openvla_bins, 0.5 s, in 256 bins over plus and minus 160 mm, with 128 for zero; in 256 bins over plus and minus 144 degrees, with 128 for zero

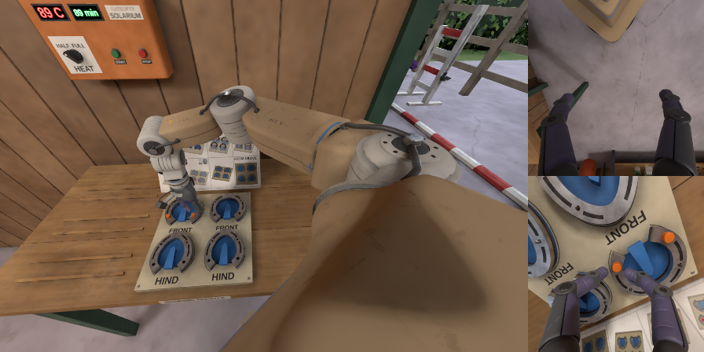R -248 122 656, -1 71 70, -85 -37 37, 22, tips 0 -19 146, 0 19 146. L -414 497 229, -1 72 70, 10 70 -71, 126, tips 0 74 147, 0 -73 147. Base. Head -56 44. Camera 613, 0 -72 -70

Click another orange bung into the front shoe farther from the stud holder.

128 124 124 128 128 128 45 128 128 128 128 128 128 128 128 128 128 128 128 255 128 128 128 128 128 128 128 128 128 128 128
